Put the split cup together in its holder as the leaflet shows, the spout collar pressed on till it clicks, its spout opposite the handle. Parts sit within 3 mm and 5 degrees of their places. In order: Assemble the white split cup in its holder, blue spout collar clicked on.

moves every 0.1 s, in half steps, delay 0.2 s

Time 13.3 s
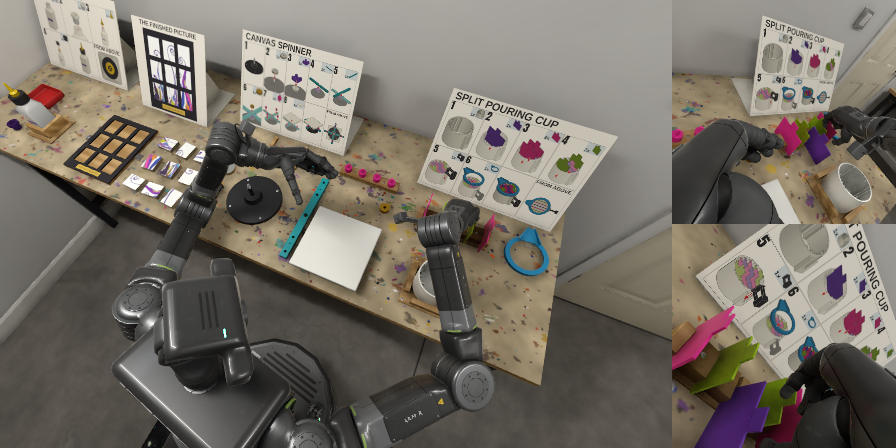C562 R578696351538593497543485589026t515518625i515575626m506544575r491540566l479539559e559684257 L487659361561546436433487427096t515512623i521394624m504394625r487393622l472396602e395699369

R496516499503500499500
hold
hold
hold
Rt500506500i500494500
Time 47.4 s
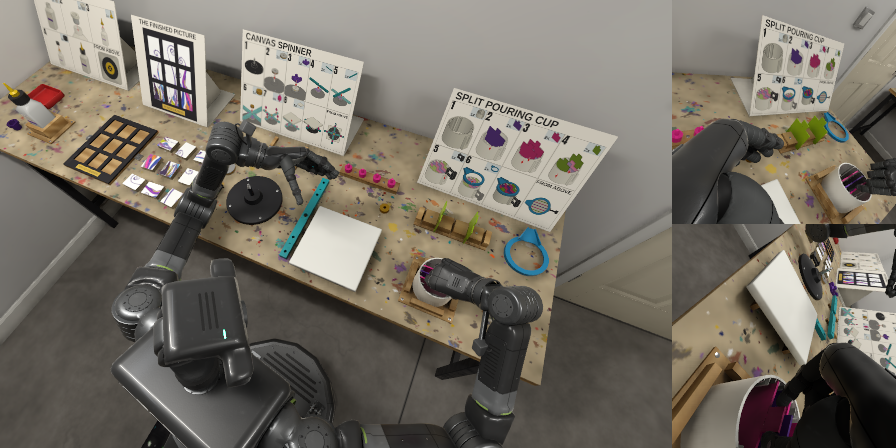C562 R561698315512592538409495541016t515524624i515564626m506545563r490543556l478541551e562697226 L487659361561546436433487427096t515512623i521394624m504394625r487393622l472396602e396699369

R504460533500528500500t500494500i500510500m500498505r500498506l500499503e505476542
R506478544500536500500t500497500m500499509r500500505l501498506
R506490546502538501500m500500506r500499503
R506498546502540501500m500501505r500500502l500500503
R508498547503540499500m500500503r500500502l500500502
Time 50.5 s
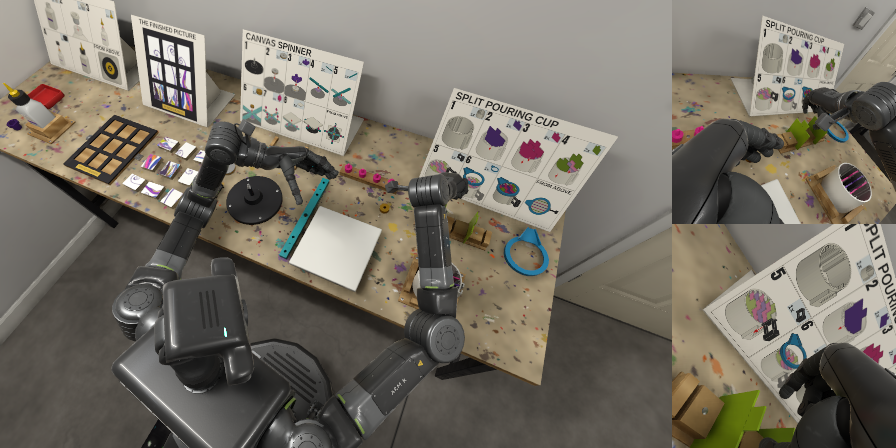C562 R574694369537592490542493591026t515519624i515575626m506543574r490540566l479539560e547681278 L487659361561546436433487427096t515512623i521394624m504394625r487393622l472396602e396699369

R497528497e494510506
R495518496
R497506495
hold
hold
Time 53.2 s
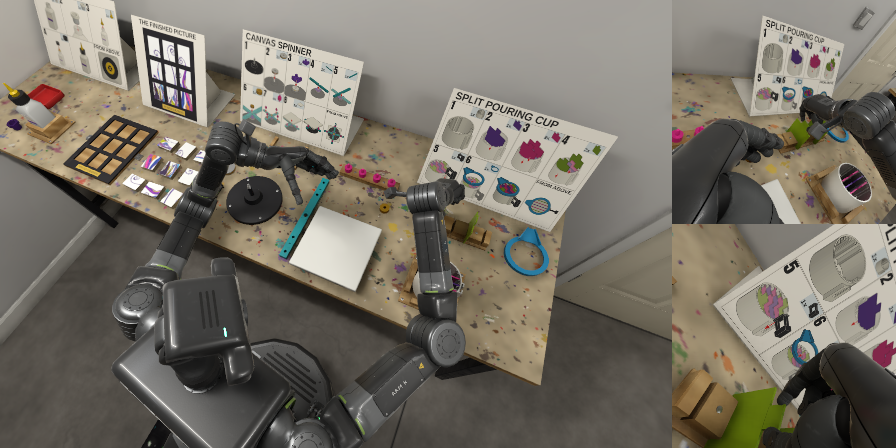C562 R574700369537593491542493591011t515528624i515565625m507543572r490540564l479539558e548684276 L487659361561546436433487427096t515512623i521394624m504394625r487393622l472396602e396699369

Rm500500497l501501498
Rm500500497r500500497l501501498
Rm500500497r500501497l500500498
hold
R497488497m500500497r500501497l500500498
R497464497
R497440497
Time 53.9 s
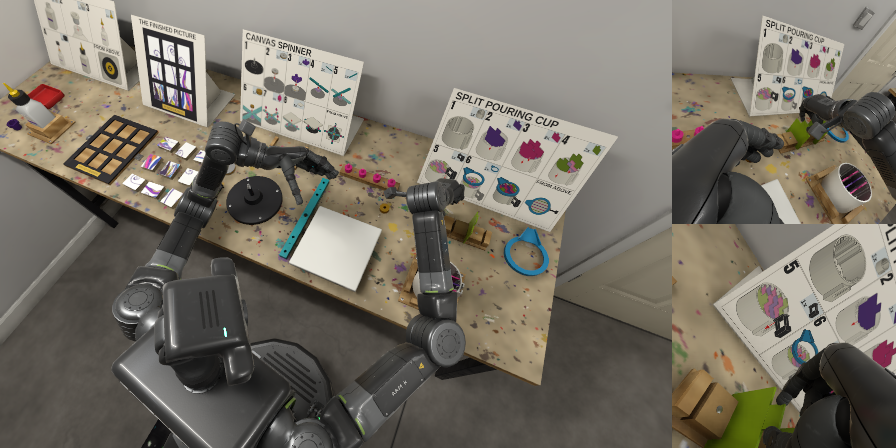C562 R574700369537593491542493591010t515529624i516565625m507543566r490541559l479540554e548684276 L487659361561546436433487427096t515512623i521394624m504394625r487393622l472396602e396699369

R496424494m500501498r500501499l500501499
R496410492500498500500
R495396490500494500500
R494404481501484498500m500501499r499501499l500501499
R492432468501472498500
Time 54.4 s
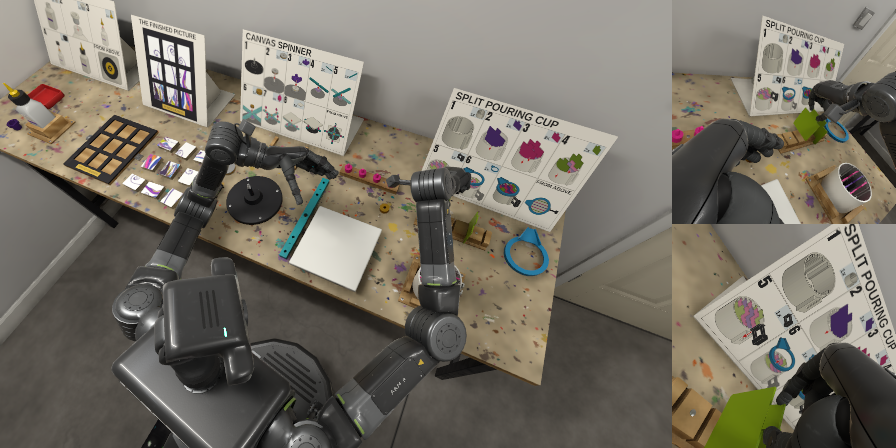C562 R574685369537593491541493591011t515529624i516565625m507544563r490542557l478541552e546675279 L487659361561546436433487427096t515512623i521394624m504394625r487393622l472396602e396699369

R493464458500464500500
R494486456500460500500
R494500456500458500500
R491502457500460500500e522518465
R491502459500460500500
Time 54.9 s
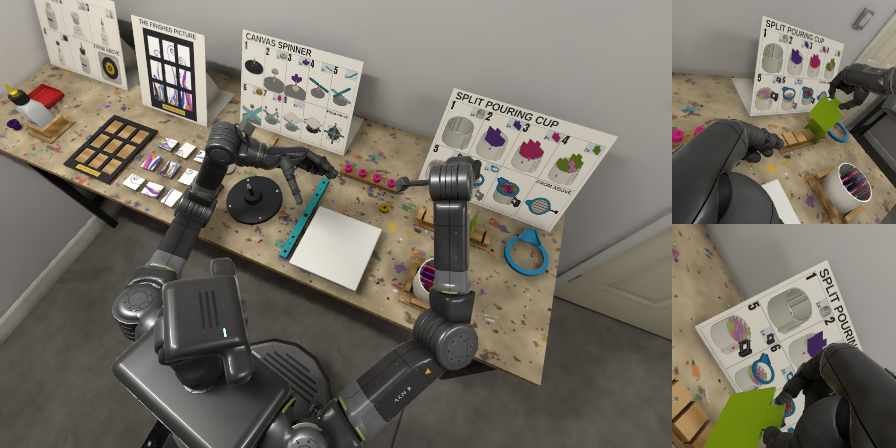C562 R572669362539592500518492598011t515529624i516565625m507545562r489543556l478542551e550670273 L487659361561546436433487427096t515512623i521394624m504394625r487393622l472396602e396699369

R491500457498460499500
R491502457498460499500
R491500457499460502500
R491502459499460502500
R492502460500460500500
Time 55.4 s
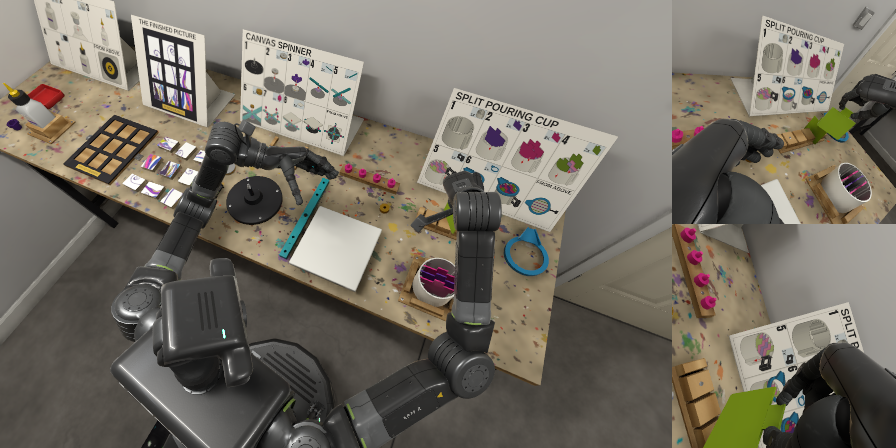C562 R571669353538592513483493598011t515529624i516565625m507545562r489543556l478542551e556675262 L487659361561546436433487427096t515512623i521394624m504394625r487393622l472396602e395699369

R492502460498460499500
R493500458498460499500
R491500457500460500500
R491502457500460500500
R492502460498460499500
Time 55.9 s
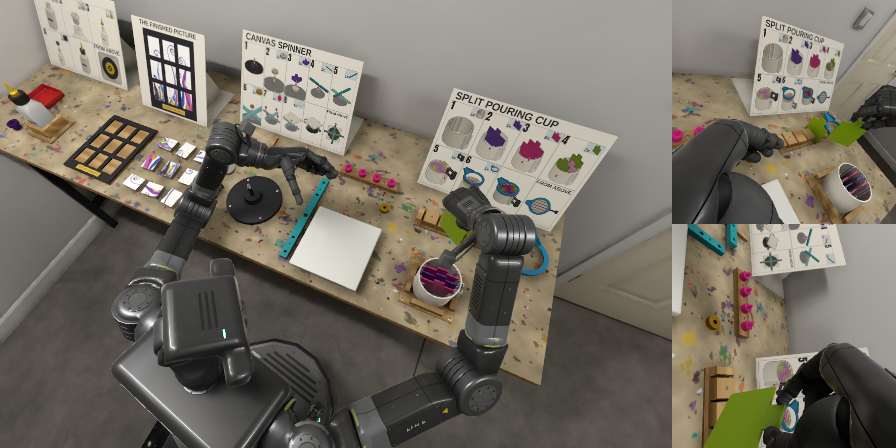C562 R569670343531592525450494586011t515529624i516565625m507545562r489543556l478542551e559678255 L487659361561546436433487427096t515512623i521394624m504394625r487393622l472396602e395699369

R492500460498460499500
R492500460497460501500
R492500460499460502500
R492506461500462500500
R491518463500464500500e500502500
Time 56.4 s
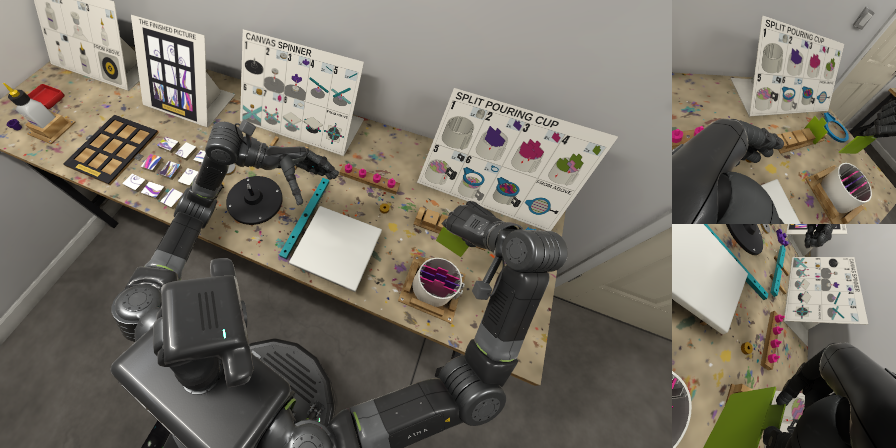C562 R568670333521592534423495563011t515529624i516565625m507545562r489543556l478542551e561679251 L487659361561546436433487427096t515512623i521394624m504394625r487393622l472396602e395699369

R492534472498472499500e503506491
R497546484e504514489
R498540493e501516498
R497522497500498500500
hold
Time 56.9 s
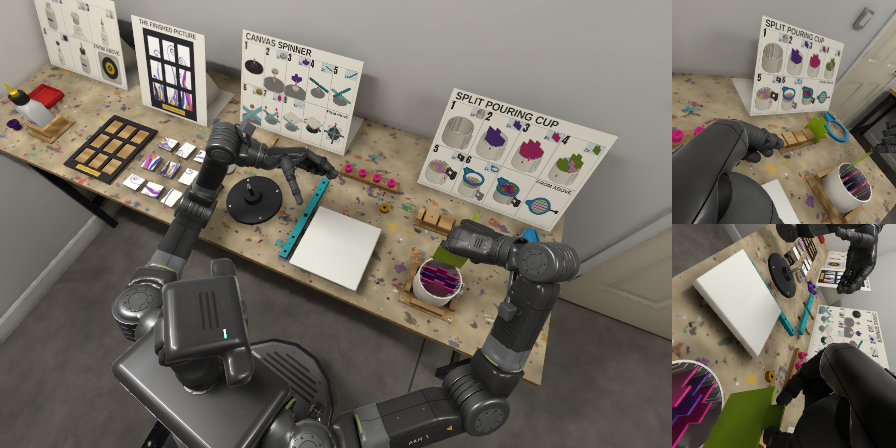C562 R567674326512592538409495541011t515529624i516565625m507545562r489543556l478542551e562681247 L487659361561546436433487427096t515512623i521394624m504394625r487393622l472396602e396699369

R496500499500500500500
hold
R496500499t502511497i501489497
R497502497501502503500
R499504497503506505500
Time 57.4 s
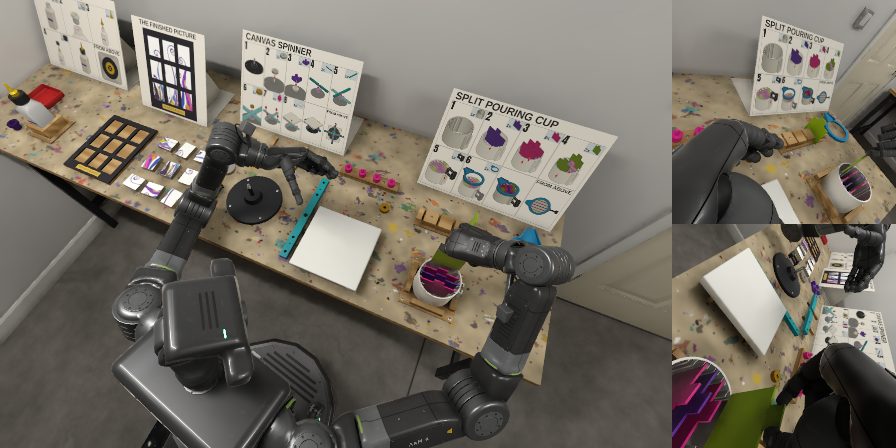C562 R567678326512592538409495540011t515529624i516565625m507545562r489543556l478542551e562683246 L487659361561546436433487427096t515512623i521394624m504394625r487393622l472396602e396699369

R499508497
R496512499
R496514499
R496512499
R497512497
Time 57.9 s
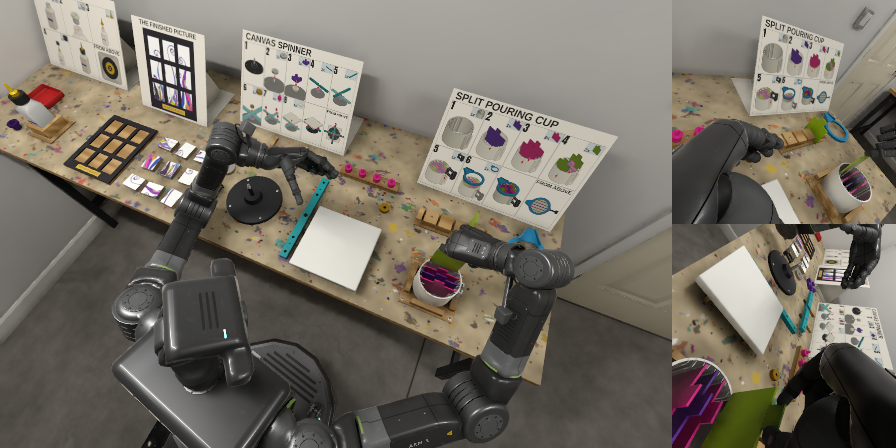C562 R567680326511592538410493543011t516529624i515565625m507545562r489543556l478542551e562684244 L487659361561546436433487427096t515512623i521394624m504394625r487393622l472396602e396699369

R496500499 L496502499
R496498499
hold
hold
Rt500511497
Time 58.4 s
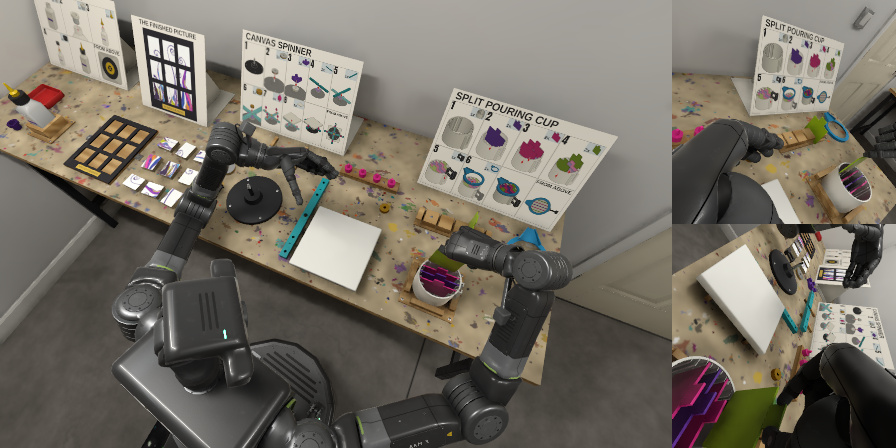C562 R567681326511592538410493543011t516529624i515565625m507545562r489543556l478542551e562685244 L487659361561546436433487427096t515512623i521394624m504394625r487393622l472396602e395699369

hold
R496498499
R496490499
R496482499
R496484499499498497500
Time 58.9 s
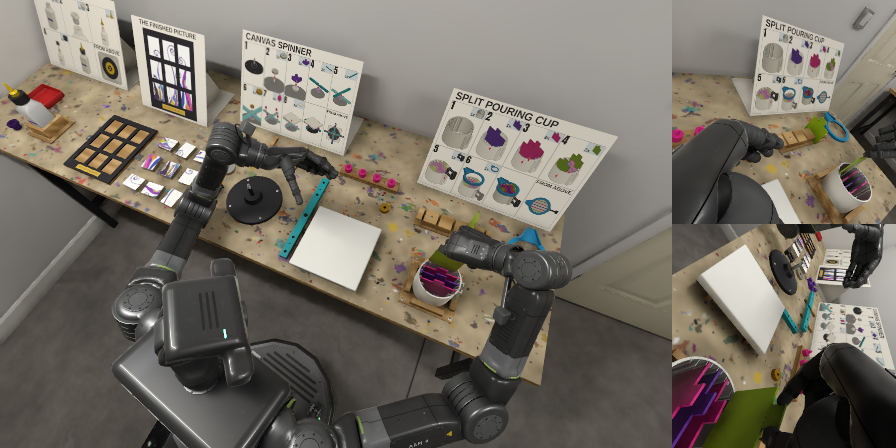C562 R567681326511592538410493543011t516529624i515565625m507545562r489543556l478542551e562685244 L487659361561546436433487427096t515512623i521394624m504394625r487393622l472396602e395699369

R496492499497496495500
R496500501497494495500
R496500501497494495500 L499500497
R496502501497494495500
R496502499497494495500
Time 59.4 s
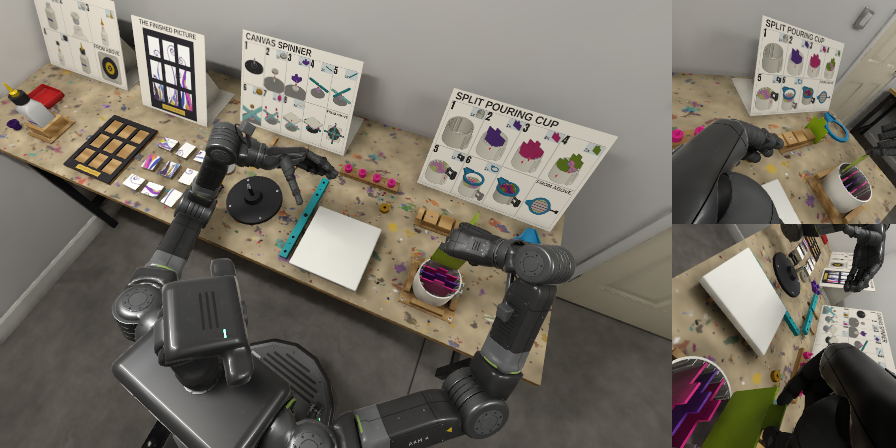C562 R567678326512592537408496540011t516529624i515565625m507545562r489543556l478542551e562683246 L487659361561546436433487427096t515512623i521394624m504394625r487393622l472396602e395699369

hold
hold
Rt499511497
hold
hold
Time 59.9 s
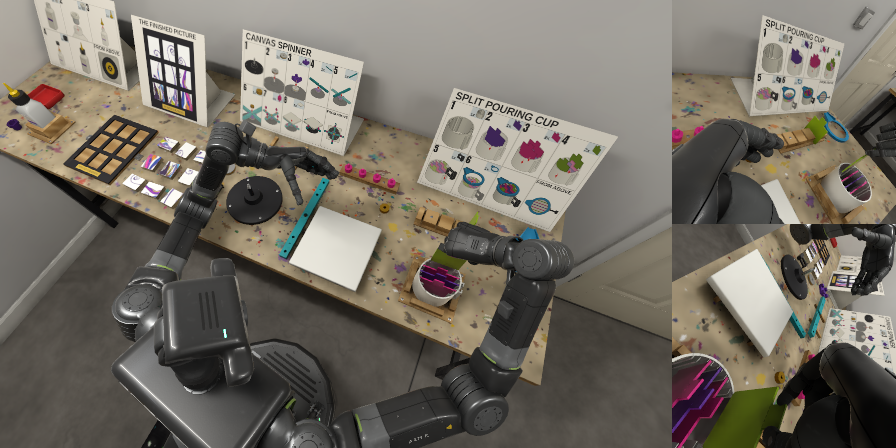C562 R567678327513592536407499537011t516529624i515565625m507545562r489543556l478542551e562682248 L487659361561546436433487427096t515512623i521394624m504394625r487393622l472396602e396699369

R496500499
hold
hold
R494502498502504501500
R493504496503508503500
R496508494503510503500
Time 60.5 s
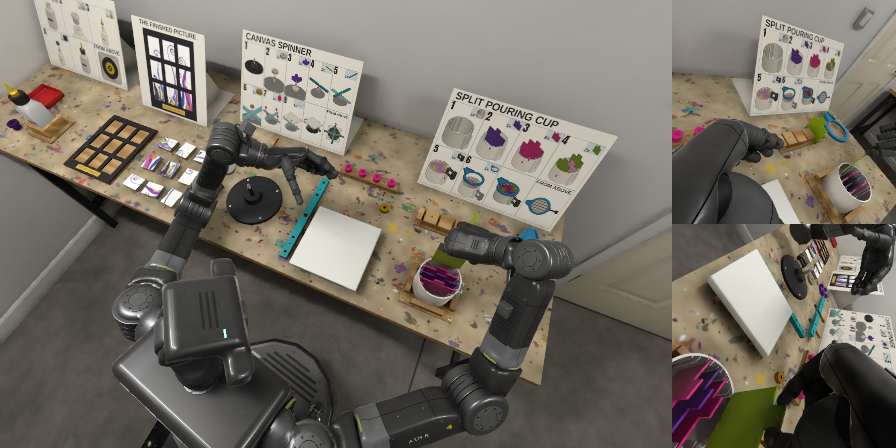C562 R567678327513592536407499537011t514529624i515565625m507545562r489543556l478542551e562682248 L487659361561546436433487427096t515512623i521394624m504394625r487393622l472396602e396699369

R497512495501506503500
R497512497
R497514497
R497512497t502510498
R496512499
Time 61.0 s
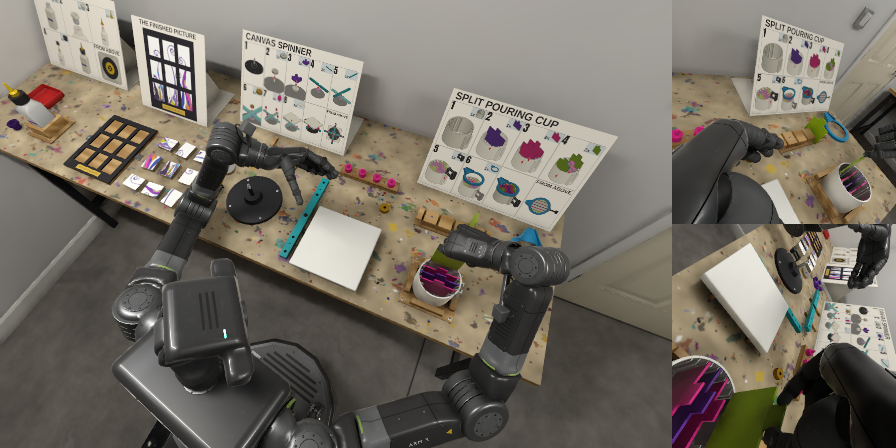C562 R567680326513592537409496542011t514529624i515565625m507545562r489543556l478542551e562684245 L487659361561546436433487427096t515512623i521394624m504394625r487393622l472396602e396699369

R496510499
hold
hold
hold
R496524499
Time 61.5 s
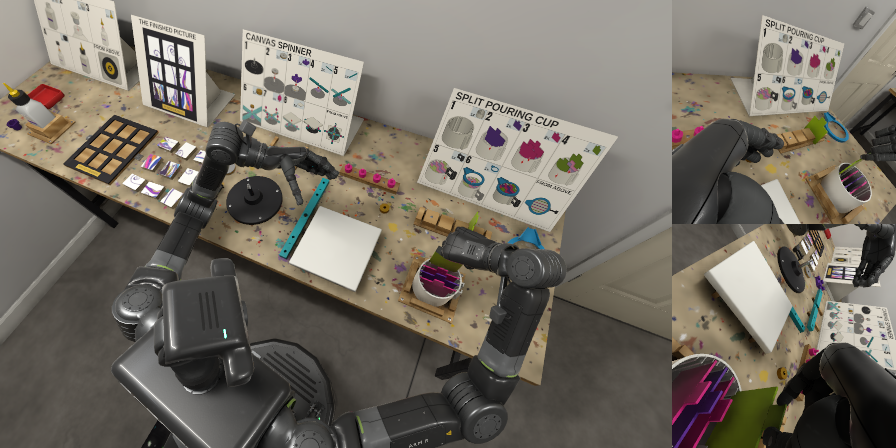C562 R567683326513592537409496542011t515528624i515565625m507545562r489543556l478542551e562686244 L487659361561546436433487427096t515512623i521394624m504394625r487393622l472396602e396699369

R496546499498500499500
R498562499
R498564499498498499500
R499558497
R499542497
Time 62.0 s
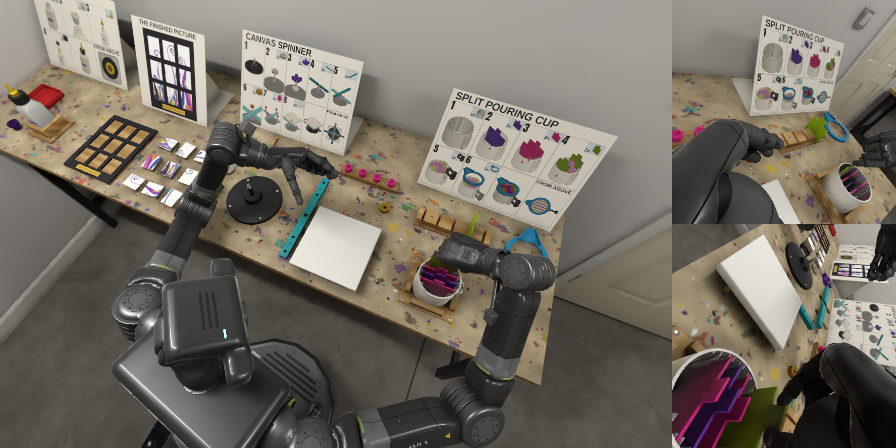C562 R567692326514592536409497542011t515528624i515565625m507545562r489543556l478542551e562690242 L487659361561546436433487427096t515512623i521394624m504394625r487393622l472396602e396699369

R498522499
R496508499
hold
hold
hold
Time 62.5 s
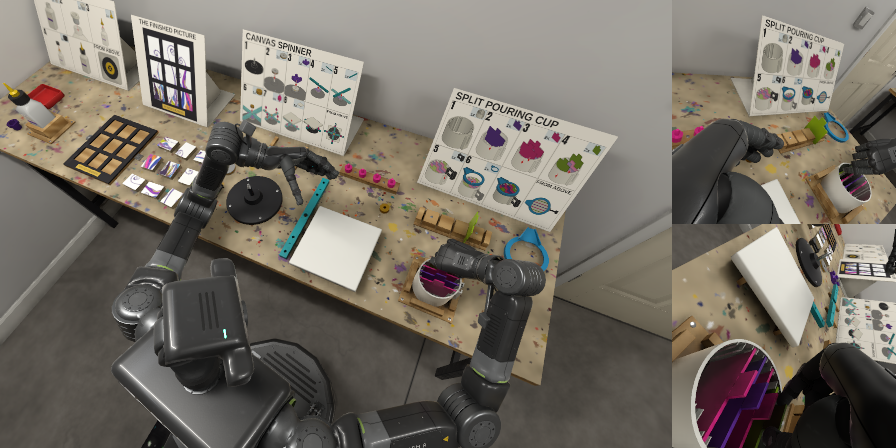C562 R567699326513593535409497541011t515528624i515565625m507545562r489543556l478542551e562695240 L487659361561546436433487427096t515512623i521394624m504394625r487393622l472396602e396699369

Rt500506499i501494499
R496498499t500499500i500499500
R496496499i500501500
R498492499t500498500i500502500
R498474499t500498500i500502500
R500456500500504500500t500498500i500503500
R506450508500516500500t500493500i500507500m500499504r500500503l501498502
R513460519500528500500t500493500i500507500m500498507r500499503l500499502
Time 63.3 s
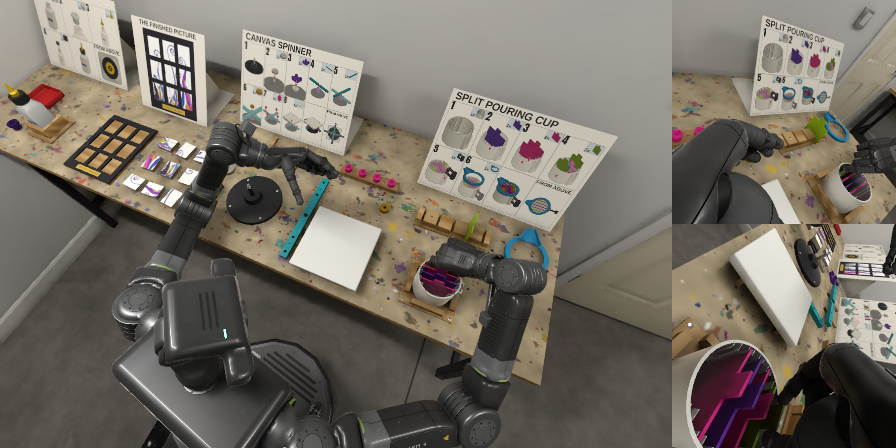C562 R567698327513593535409497541015t515526625i515567625m507545562r489543556l478542551e562693241 L487659361561546436433487427096t515512623i521394624m504394625r487393622l472396602e396699369

R516478527502536501500m500499508r500498507l500499504e499482523
R518492527502538501500m499499507r500499504l500499503e499490516
R521500526502540501500m499500505l501498505
R520500528503540499500r500500502l501499504
R518500527503540499500l501499503
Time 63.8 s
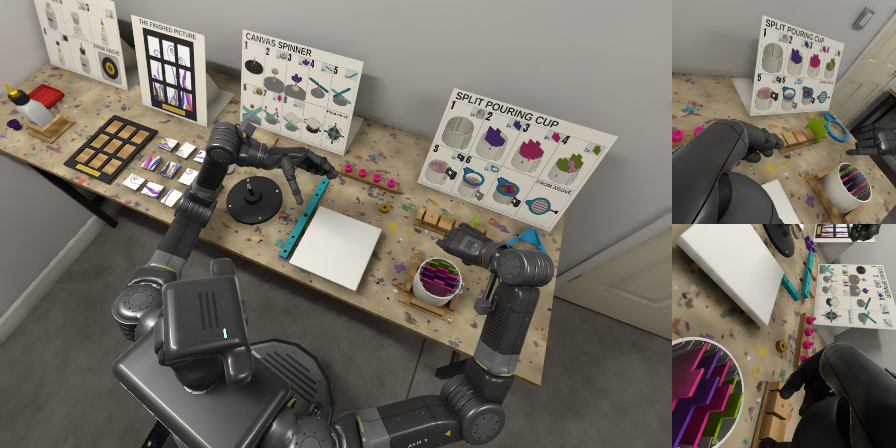C562 R571689332520593531421497561025t515519624i515575625m507543571r490541562l478541555e562688243 L487659361561546436433487427096t515512623i521394624m504394625r487393622l472396602e396699369

R518500527502540501500r500500502
R518500527502540501500r500500502l500500501
R520500530503540499500m500500501
R520500530503540499500
R520500528501540498500r500499501
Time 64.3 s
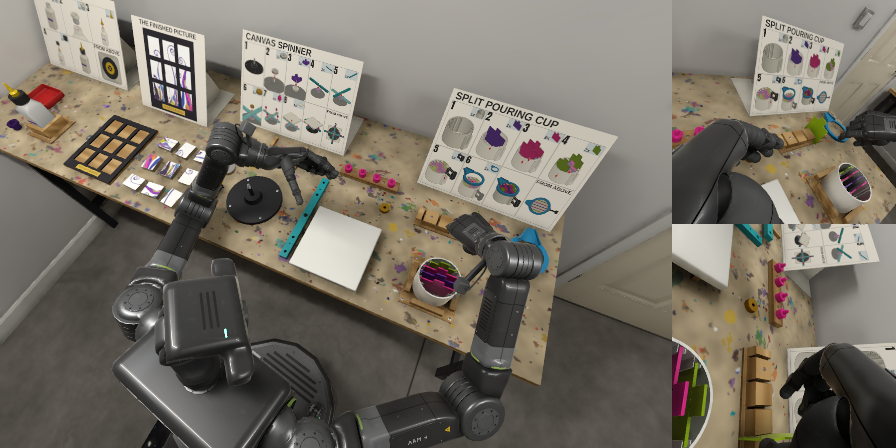C562 R577689338529593524444496583026t515518624i515575625m506543573r490541564l479539559e562688246 L487659361561546436433487427096t515512623i521394624m504394625r487393622l472396602e396699369

R520500528500540500500l501500500
R520500528502540501500
R520500528503538499500
R520500528503538499500
R520500528503540499500
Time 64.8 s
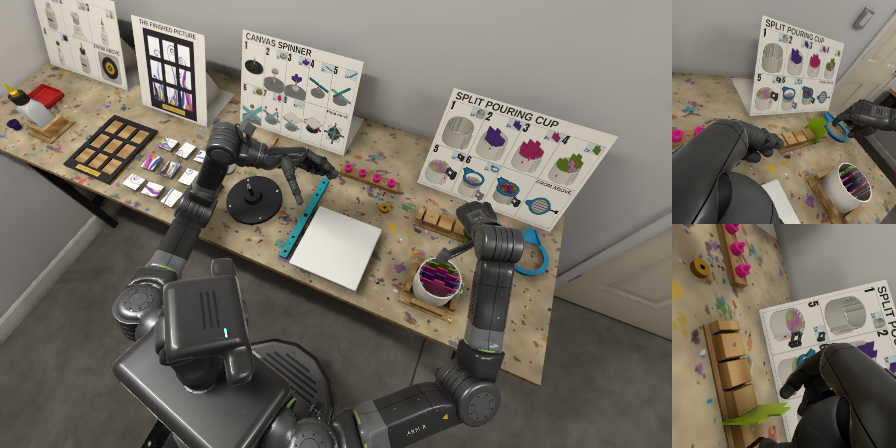C562 R583689347536593512480495598026t515518624i515575625m506543574r490540566l479539559e560685252 L487659361561546436433487427096t515512623i521394624m504394625r487393622l472396602e396699369

R520500528503540499500
R520500528500540500500
R520500528500540500500
R520502528501538498500
R519508525503536499500
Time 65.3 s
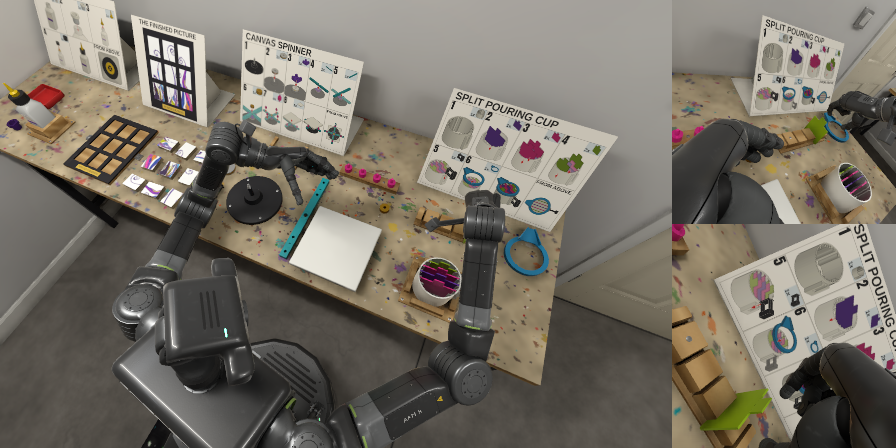C562 R589689354538593500515494599026t515518624i515575625m506543574r490540566l479539559e557682261 L487659361561546436433487427096t515512623i521394624m504394625r487393622l472396602e396699369

R513522517503526499500
R508534509501516498500
R501528503500508500500
hold
hold
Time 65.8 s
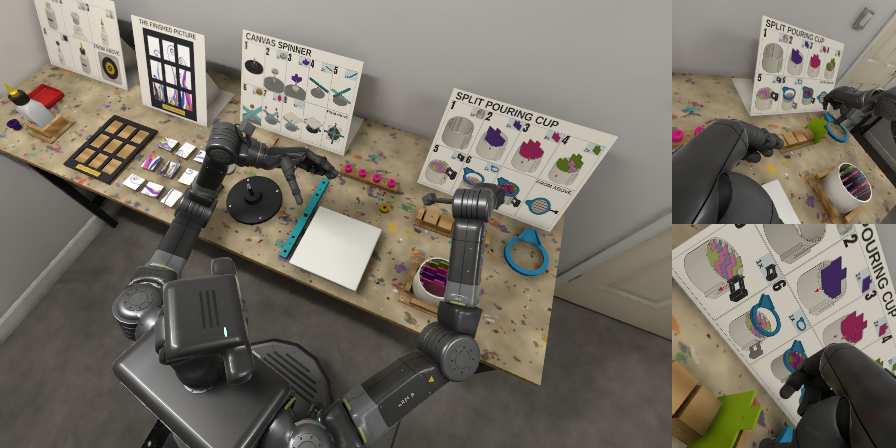C562 R594692360537593491539493592026t515518624i515575625m506543574r490540566l479539559e553680270 L487659361561546436433487427096t515512623i521394624m504394625r487393622l472396602e396699369

L497500497
hold
hold
R497502495
R499502496
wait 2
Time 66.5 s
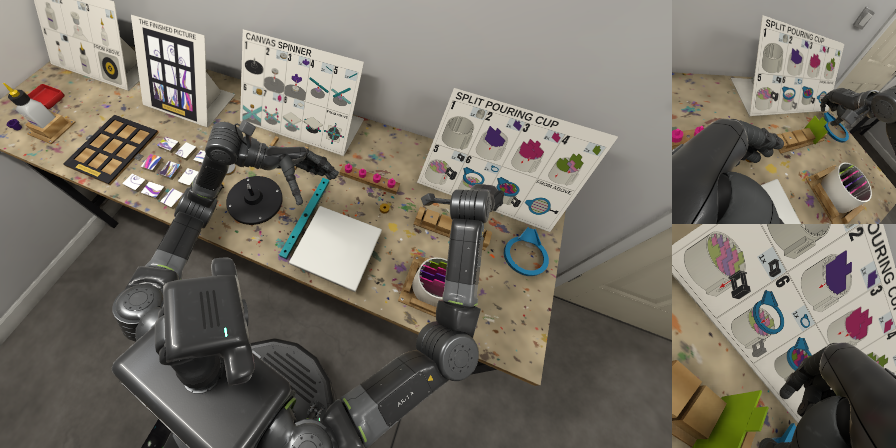C562 R594694360536593490541494591026t515518624i515575625m506543574r490540566l479539559e552681270 L487659361561546436433487427096t515512623i521394624m504394625r487393622l472396602e396699369

hold
R495512496501500498500
R495524496e492508510
R497530497
R497524497
R497518497
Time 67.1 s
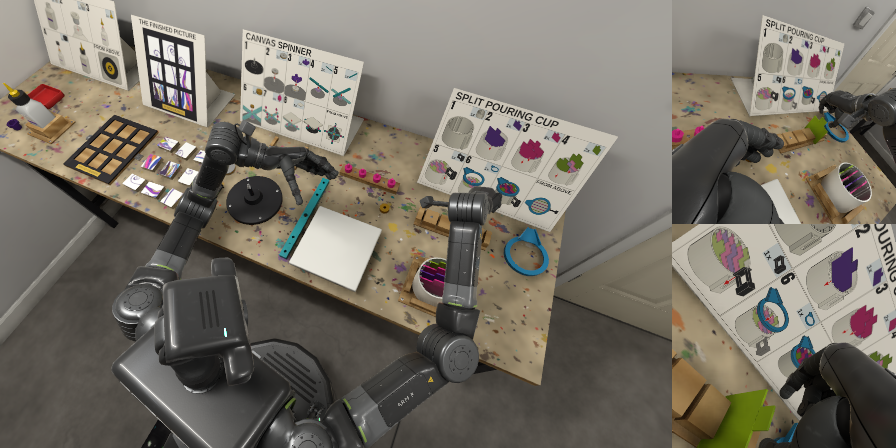C562 R594697360537592490541493591026t515518624i515575625m506543574r490540566l479539559e553682269 L487659361561546436433487427096t515512623i521394624m504394625r487393622l472396602e396699369

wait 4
R497500495
hold
hold
hold
Rt500505500i500495500
hold
Rt500505500
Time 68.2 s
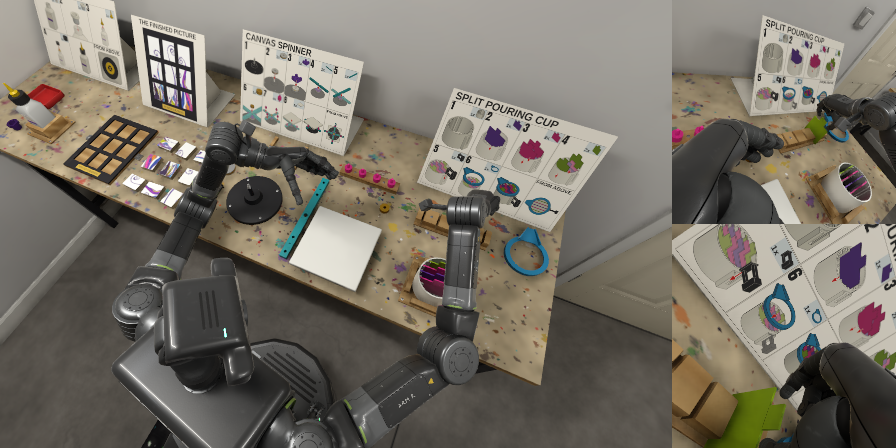C562 R594700360537592490541493591026t515518624i515575625m506543574r490540566l479539559e553684268 L487659361561546436433487427096t515512623i521394624m504394625r487393622l472396602e395699369

Rt500505500i500495500
Rt500504500
Rt500505500i500495500
Rt500505500i500495500
Rt500505500i500495500
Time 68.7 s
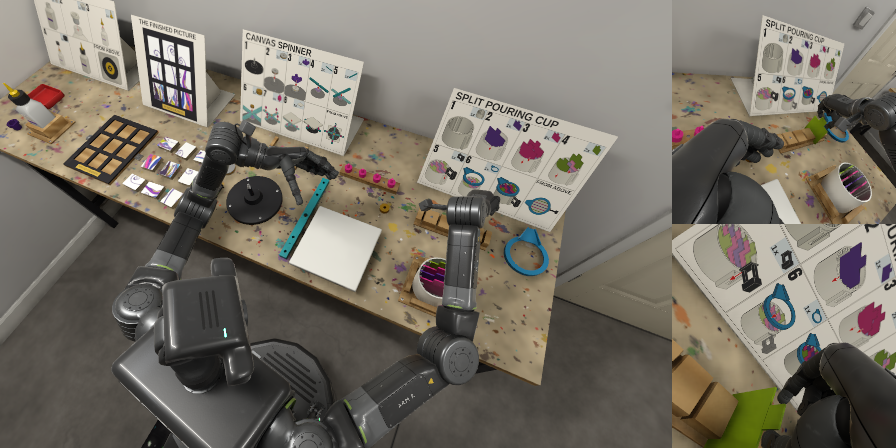C562 R594700360537592490541493591014t515526625i515568625m506543574r490540566l479539559e553684268 L487659361561546436433487427096t515512623i521394624m504394625r487393622l472396602e395699369

Rt500502499i500498499
Rt501506498i501494498m500501499r500501499l500500499
Rt501510497i501490497m500500497r500500497l500500497
Rt501511497i501489497l501500497
Rm500500497r500500497
Rt501511497m500500497r500500497l501501497
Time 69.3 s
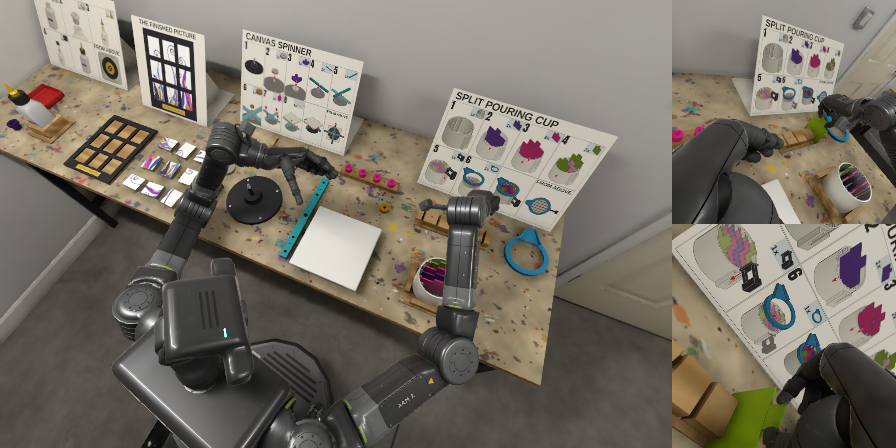C562 R594700360537592490541493591011t515529624i516565625m506544573r490540565l479539558e553684268 L487659361561546436433487427096t515512623i521394624m504394625r487393622l472396602e395699369

Rm500500497
Rm500500497r500500497
Ri502489497m500500497r500501497l500500498
R497496497
R497476497t500511497m500500497r500501497l500500498
R497452497
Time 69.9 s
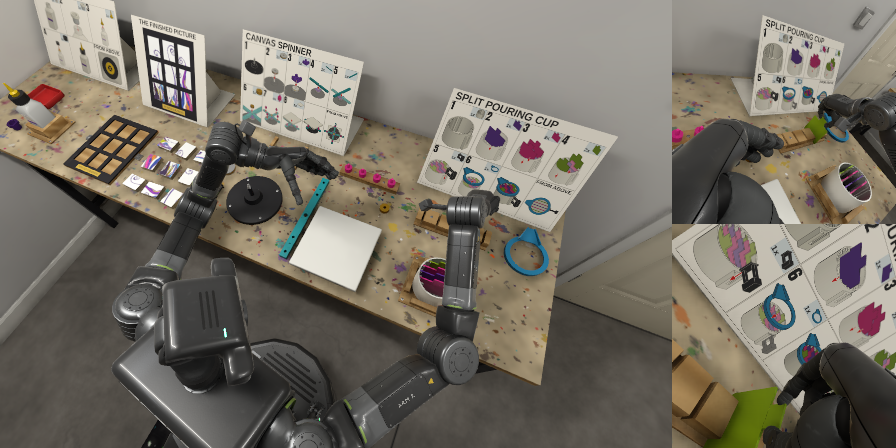C562 R594700360537592490541493591010t515529624i515565625m506544567r490540559l479540554e553684268 L487659361561546436433487427096t515512623i521394624m504394625r487393622l472396602e395699369

R495428496
R494416494m500501498r500501499l500501499
R492402491501496498500
R489398484501490498500
R478418472500478500500r499502499l500501500
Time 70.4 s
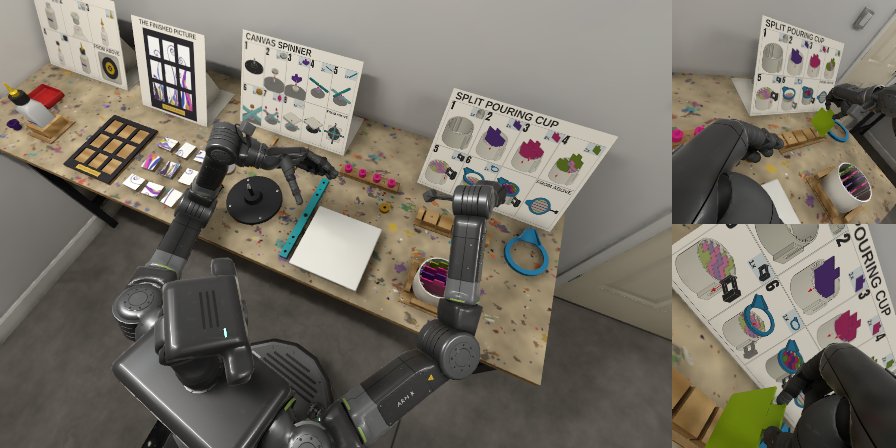C562 R594690360537592490542493591010t515529624i516565625m506544564r490541557l479540552e552677271 L487659361561546436433487427096t515512623i521394624m504394625r487393622l472396602e395699369

R469446460500466500500
R467476453500462500500e520508465
R470494452500460500500
R468502451500460500500
R467504453499460502500
